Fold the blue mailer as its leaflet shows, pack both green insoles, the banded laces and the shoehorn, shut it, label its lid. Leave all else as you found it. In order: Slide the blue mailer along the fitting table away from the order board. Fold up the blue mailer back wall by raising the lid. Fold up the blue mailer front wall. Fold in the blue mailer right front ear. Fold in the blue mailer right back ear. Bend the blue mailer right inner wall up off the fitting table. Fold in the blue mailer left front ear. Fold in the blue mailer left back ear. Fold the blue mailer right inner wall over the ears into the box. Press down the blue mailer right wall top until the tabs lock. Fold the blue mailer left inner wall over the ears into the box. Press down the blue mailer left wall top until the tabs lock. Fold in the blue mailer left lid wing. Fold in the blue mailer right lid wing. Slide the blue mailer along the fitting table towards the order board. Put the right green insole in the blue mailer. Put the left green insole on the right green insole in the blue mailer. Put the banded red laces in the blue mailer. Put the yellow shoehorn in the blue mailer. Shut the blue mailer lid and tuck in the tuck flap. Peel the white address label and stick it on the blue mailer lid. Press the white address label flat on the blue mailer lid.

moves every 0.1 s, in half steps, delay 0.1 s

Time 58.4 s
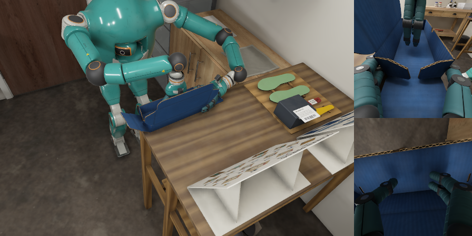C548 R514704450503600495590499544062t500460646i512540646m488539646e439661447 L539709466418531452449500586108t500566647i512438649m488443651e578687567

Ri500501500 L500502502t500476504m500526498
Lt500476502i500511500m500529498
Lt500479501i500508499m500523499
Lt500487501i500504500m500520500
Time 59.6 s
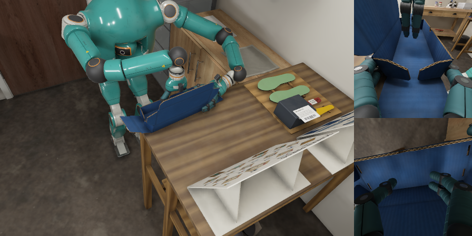C548 R514700450503600495590499544064t500459646i512540646m488540646e439658448 L539709466418531452449500586114t500569646i512436647m488441647e578687568

Lt500500501m500501500
hold
R496494498t500506500i500494500m500494500 Lm500502500
R484478490t500512500i500488500m500488500e484482492 Lt500496501i500503501m500506501
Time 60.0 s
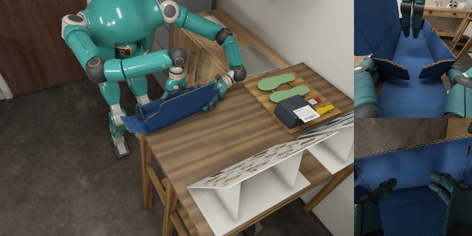C548 R514700450503600495590499544064t500459646i512540646m488540646e439658448 L539709466418531452449500586119t500573645i512433647m488440647e578687568

R466462480504498494500t500512500i500488500m500488500e454464479 Lt500493502i500507501m500509501
R438454465510496482500t500511500i500489500m500489500e401472459 Lt500489503i500511502m500513502
R409458451516492470500t500506499i500496500m500496500
R395464443520490464500t500501500i500499500m500499500 Lt500490502i500507501m500511501
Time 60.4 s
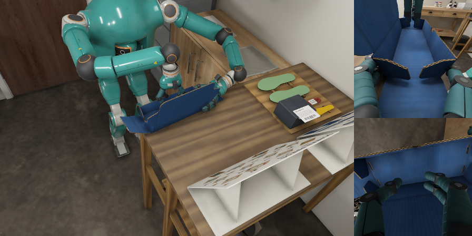C548 R507693446509600498589492546041t500471646i512529646m488528646e428653443 L539709466418531452449500586114t500571646i512437648m488442647e578687568

R391468441522490460500t500504499i500497500m500497500 Lt500493501i500502500m500508500
R391478441523490458500t500513497i500490498m500490498 Lt500496501i500499500m500505500
R391490439523492456500t500501500i500499500m500499500 Lt500498500i500498499m500504500
R391504437527494452500i500500501 Lt500499500i500498499m500503500
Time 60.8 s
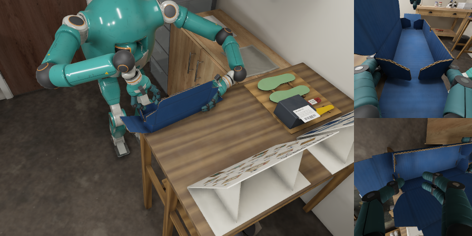C548 R484686434538592514578460548030t500477645i512525646m488524646e394660437 L539709466418531452449500586110t500568646i512439648m488443647e578687568

R391520435529494452500i500503501m500504501 Lt500499500i500498499m500503500
R397540437527496454500 Lt500500501m500502500
R409560445523496458500 Li500499500
R433584459520496468500
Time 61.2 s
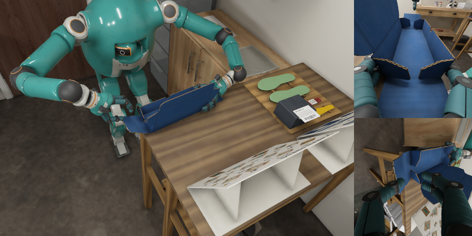C548 R462689420565569532557428539033t500475645i512525647m488525646e367671445 L539709466418531452449500586115t500570645i512435647m488441647e578687568

R460594474514498480500 Lt500498500m500502500
R484584490
R498560500
R502532504
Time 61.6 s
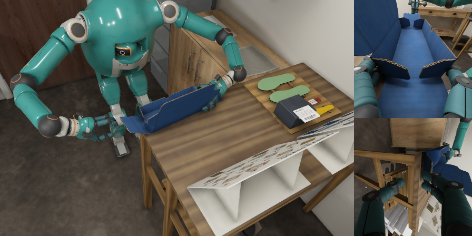C548 R452706414575553540543415532033t500474645i512525647m488525647e362684449 L539709466418531452449500586117t500571645i512434647m488441646e578687568

R502510502500500500500
hold
hold
R522496500500496500500 Lt500497501i500502500m500506501
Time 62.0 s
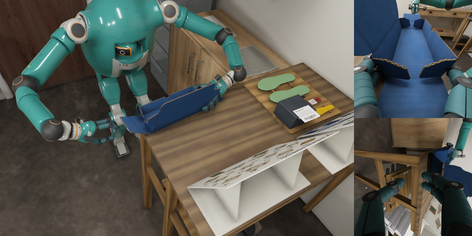C548 R452711415575553540543415532033t500474645i512525647m488525647e362686450 L539709466418531452449500586117t500571645i512434647m488441646e578687568

R546490501500494500500 Lt500490503i500509502m500513502
R562474513502494496500 Lt500480504i500517503m500521501
R566458527506496490500e532500488 Lt500473504i500521503m500525501
R565452541512498482500 Lt500477503i500517502
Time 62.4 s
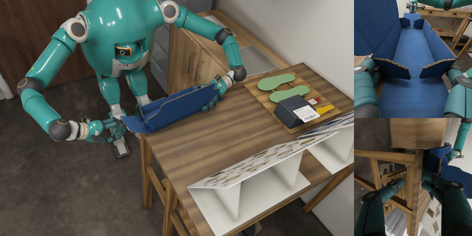C548 R460708416574552543540415533033t500474645i512525647m488525647e369686447 L539709466418531452449500586110t500568646i512439648m488444647e578687568

R563454547516498476500 Lt500480502i500513501m500523500
R561468541516498478500 Lt500486501i500505500m500517500
R558482531510498486500 Lt500491501i500502500m500513501
R548492529498498500500 Lt500494501i500499499m500510500
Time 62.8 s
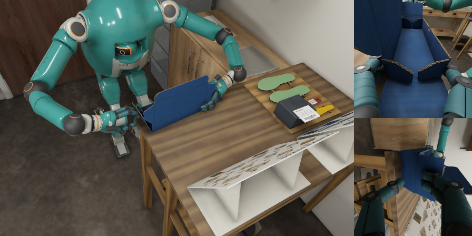C548 R474698424580536548527407525032t500474645i512524646m488523646e374690447 L539709466418531452449500586102t500564646i512445649m488445647e578687568

R536498526488500516500 Lt500496501i500498499m500508500
R526500520480502528500i500502501m500503501e506452482 Lt500497501i500497499m500507500
R522504514476504536500i500503501 Lt500498501i500497500m500506501
R516504506474504538500i500503501 Lt500499501m500506501
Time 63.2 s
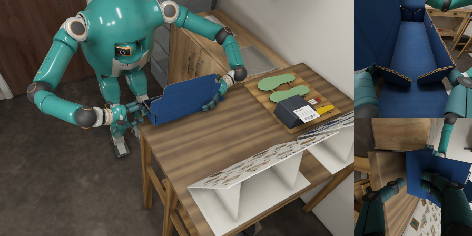C548 R481697429577545546534411530031t500474645i512523646m488523646e377687445 L540709467418531451449501586107t500565645i512441647m488442646e578687569

R516504504472504538500m500504501 Lt500499501i500498500
R518506506472502538500i500503501 Lt500499501m500505501
R520508506472502540500m500506501 Lt500499501
R520510506472504540500i500504501
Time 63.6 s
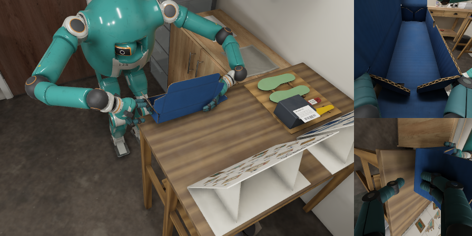C548 R484698430562571533556430544031t500474645i512523646m488522646e382676441 L540709467419531451448500586112t500568645i512436646m488442646e578687569

R520512506472504540500i500504501m500507501
R522516506470504540500i500505501 Lt500496501
R524520506470504540500m500508501 Lt500494502i500507502m500507501
R526524508470502540500i500508502m500509502 Lt500492502i500509502m500508501
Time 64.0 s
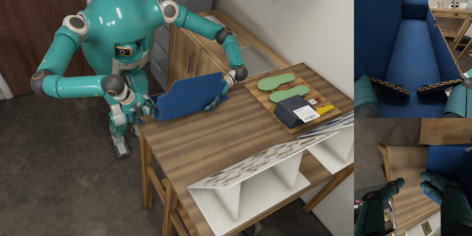C548 R485700429542589516573456552030t500474645i512521646m488521646e391668438 L542709467419530450448500585115t500569645i512433645m488442646e578687570

R528526508470502540500i500510502m500512502
R528526510470502538500i500513503m500514502
R528528514474502534500i500514502m500514501e580476505 Lt500493502
R500500500502500498500t500502500i500509501m500509500e498500500 L500500500500500500500t500494502i500507503
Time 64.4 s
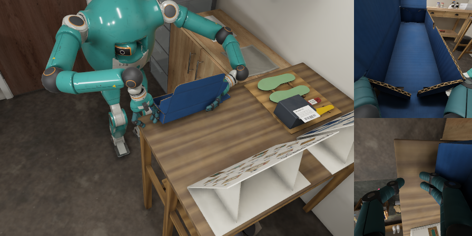C548 R487704427521598499582483555031t500474645i512522647m488524648e402663437 L543709468419530449447500585113t500568644i512434644m488442646e579687570

Rm500508500
Rt500501500i500504500m500505500 Li500506503
R506500502i500497499m500501500 Li500503501
Ri500497499m500501500
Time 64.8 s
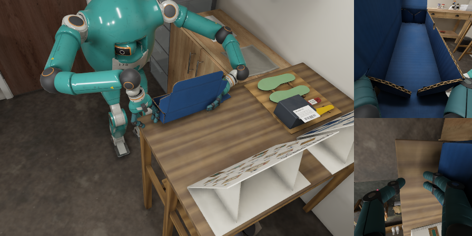C548 R486704426524597502581479554035t500476645i512528648m488528647e400664437 L544709468419529449446500584111t500566645i512435646m488442646e578687571

Ri500497499m500500499 Lt500496502i500503501m500507501
Ri500498499 Lt500497502i500502501m500506501
Rm500500499 Lt500498501
Rt500497500i500502499m500503500 Lt500498501m500506500
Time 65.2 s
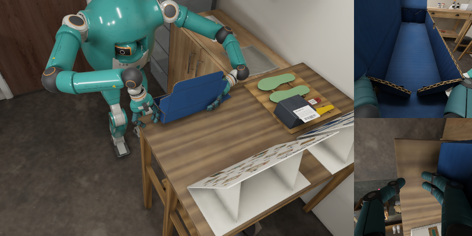C548 R487704426523597501582481554031t500476645i512524646m488525646e401663437 L544709468419530449447500584113t500568645i512434645m488441646e579687571

R500506500t500489500i500512500m500513500 Lt500497501
R498512500t500483500i500521499m500522499 Lt500496501
R496516498i500523499m500523499 Lm500506501
R498514498i500522499m500522498
R486504496502498496500i500519499m500519498 L484500492t500497501
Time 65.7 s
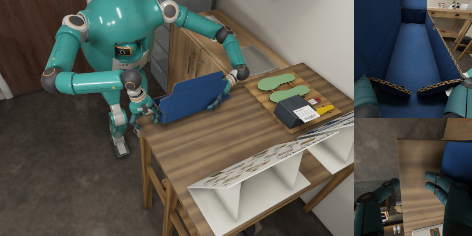C548 R486706426522598500582481554055t500462645i512533646m488535646e400664437 L544709468419530449447500585113t500568645i512434645m488442646e579687571

R468492492508498490500i500516499m500516499 L476500488500504500500m500505501
R444478485514498484500 L468500484
R424468475518498478500i500508500m500509500 L470500484
R418452471520498478500i500499501m500503500 L474500488500502498500
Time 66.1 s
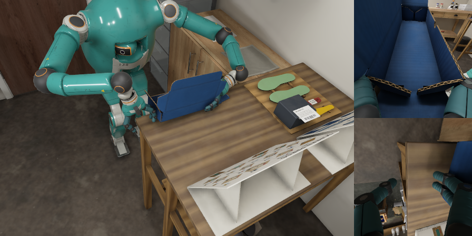C548 R479704424529596506580472554073t500459645i512549645m488549645e391665438 L541709467418529450448500585112t500568644i512434645m488442646e578687569

R428434475518498480500i500491501m500498500 L478498488
R464426492i500489501m500494501 L478498488500502500500t500499501
R506430512502500500500m500490501 L480500490500502500500
R548450531494500510500m500489501 L486502494500502500500
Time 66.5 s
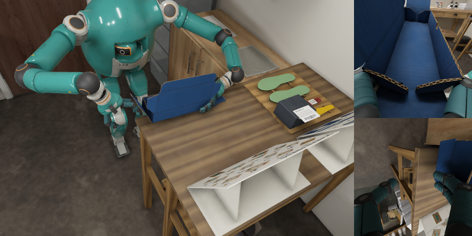C548 R465692420541589517574456550072t500459645i512545646m488550646e377662440 L536709464418530451449500586110t500567645i512436646m488443647e578688567

R575474547490500516500m500491500e578474485
R589492555486502520500m500494500e598472487
R593502557484504524500i500499500e610472493
R593516557484508524500m500501501
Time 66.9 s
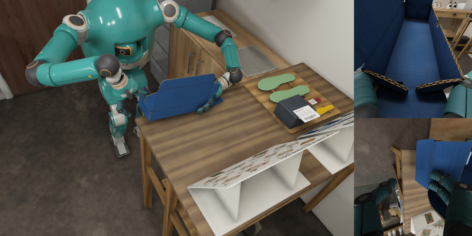C548 R479684428532594511579467552062t500458645i512538646m488537646e392657438 L534709463418530452450500586111t500568645i512436646m488444647e577689566

R591528551482510524500m500502501
R589534549482510524500m500503500 Lt500499500
R587536549482510522500 Lm500503500
R575550543486508518500t500504500
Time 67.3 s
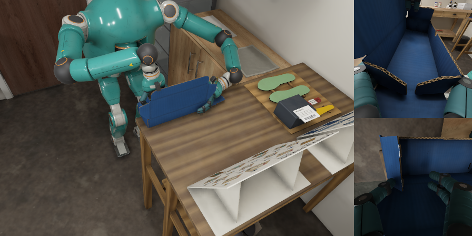C548 R498690439514599498586489550066t500456645i512540646m488538647e418653440 L534709463418530452450500586111t500568645i512436646m488443646e577689566

R554570531490506512500
R528574516494502506500t500504500
R510564506t500501500
R502550502500500498500 L500498500
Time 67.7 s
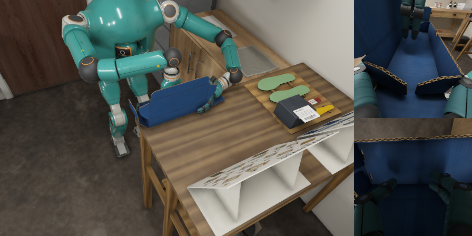C548 R510703446503599489588502547063t500459645i512540646m488540646e434657445 L534709463418530452450500586111t500568645i512436646m488443646e577689565

R500542500t500499500e494516498
R498530498
hold
Ri500503502
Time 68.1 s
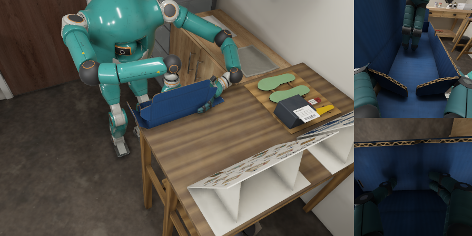C548 R510709447506599490588500547063t500459645i512538645m488540646e433660445 L534709463418530452450500586112t500568645i512436646m488442646e577689565

Ri500504503
hold
R496518496i500505503 L504500500500502500500t500499500i500501500m500501500
R496516496i500505504 L510500504500504498500t500501500i500499500m500499500
Ri500505504 L514500508500506498500t500502500i500498500m500498500
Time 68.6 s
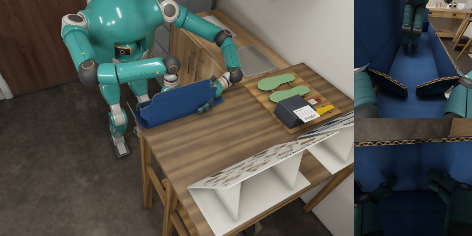C548 R510709447506599491588499547063t500459645i512538645m488540646e433660445 L534709464417530452450500587112t500568645i512436646m488442646e577689565

Ri500505504 L518500508502506498500t500503500i500497500m500497500
L518500508502506498500t500504500i500496500m500497500
Ri500506503 L516500506500506498500t500504501i500494501m500491501
L512500504i500493501m500489501
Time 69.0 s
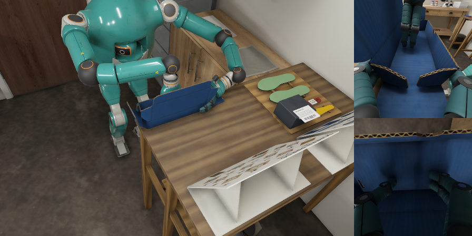C548 R510709447507599491588498547063t500459645i512539647m488540646e432660444 L537709466416531456454500589121t500572644i512432646m488438646e577688565

Ri500507502 L506502500t500502501i500495501
Lm500497500
Ri500508501 Li500501501
Lt500494503i500505502m500502501
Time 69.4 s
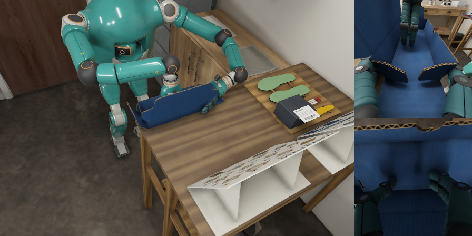C548 R510708447507599491588498547063t500459645i512539647m488540646e432660444 L538709466415532457455501589126t500578644i512422646m488427646e577688565

Lt500488504i500511503m500507502
Ri500508501 Lt500481506i500516505m500512504
Ri500509501 L500502494t500479506i500516505m500514504
Ri500509502 Lt500485504m500509503
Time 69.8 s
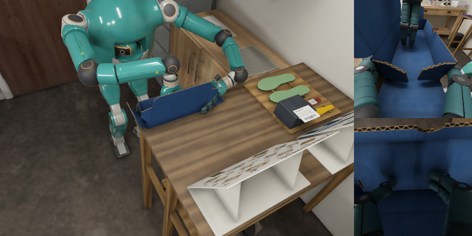C548 R510709447507599491588498547063t500459645i512539646m488540646e432660444 L538709466415532458455501590123t500571647i512428647m488433648e577688565

Ri500509502 Lt500492502i500507502m500504501
R500518498 Lt500497500i500503500m500500499
Lt500500499i500499500m500498499
Rt500506500i500497501m500494500 Lt500496501i500502501m500501500
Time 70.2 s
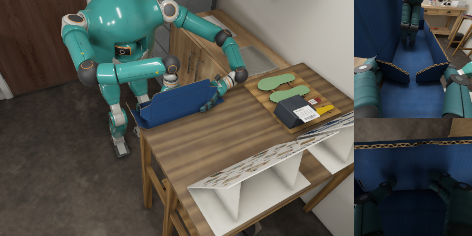C548 R510709447506599491588499547064t500459645i512539646m488540646e432660444 L539708466415532457455501589110t500564649i512435649m488439650e577688564

Rt500512500i500489501m500488500 Lt500484502i500511502m500509501
Rt500512500i500488500m500488500 Lt500474503i500520503m500517502
Rt500511500i500488501m500489500 L500504496i500519503m500516502
Rt500505500i500489501m500495500 Lt500474500i500517501m500522500
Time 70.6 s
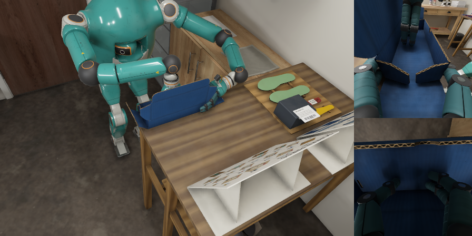C548 R511709447507599491588498547048t500468645i512536646m488531647e433660445 L538709466415531457455501589104t500561648i512439650m488441650e577688564

Rt500501500i500499501m500499500 Li500515500m500523500
Rt500509498i500491499m500494499
Rt500518494i500483497m500486496 L502504496502500500500i500513501m500522501
Rt500527489i500475495m500479493 Lt500481501i500510501m500516501
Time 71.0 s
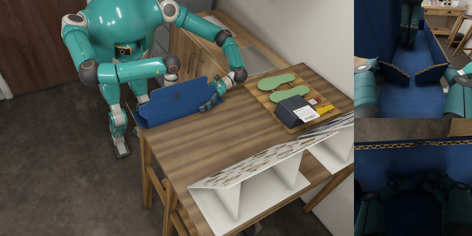C548 R511709447507599490589498546040t500474645i512536646m488526646e433660445 L538709466415532457455501589101t500559648i512442649m488441649e577688564

Rt500521491i500475495m500482494 Lt500487501i500505500m500511501
Rt500485505i500497503m500510503 Lt500493501i500501500m500508501
Rt500478509 Lt500497501i500498500m500505501
R496502498i500512507 Lt500501500i500496499m500503500
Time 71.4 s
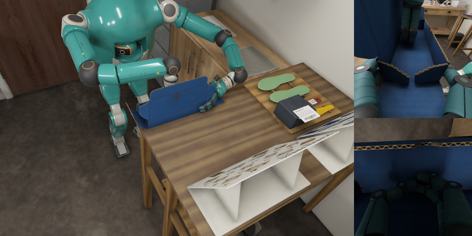C548 R510710447506599490589500546000t500495638i512515641m488509642e433660445 L538709466415532457455501589102t500559647i512440649m488440649e577688564

R496486500t500489503i500513506 Lt500502500i500495499m500501500
R492462502500502502500t500492502i500514506m500503501 Lm500502500
R482432500500506502500t500497500i500509502 L500502500i500499500
R464416490504508498500t500499500i500500499 Lt500496501i500503501m500504501
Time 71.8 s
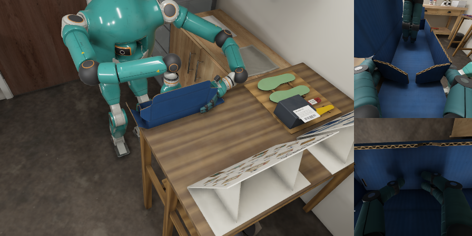C548 R509706447504599490589501546034t500474646i512526648m488524646e433658445 L538709465415532457455500589110t500564647i512434647m488439648e577688564

R438426473512504484500t500501500i500496498 Lt500492501i500507501m500508501
R417442453520494470500i500496498 Lt500486502i500511502m500513502
R407456441526486462500 L500502500500498500500t500484502i500513502m500516502
R403466439527482456500e340530484 L500502500500494500500t500486502i500509502m500515502
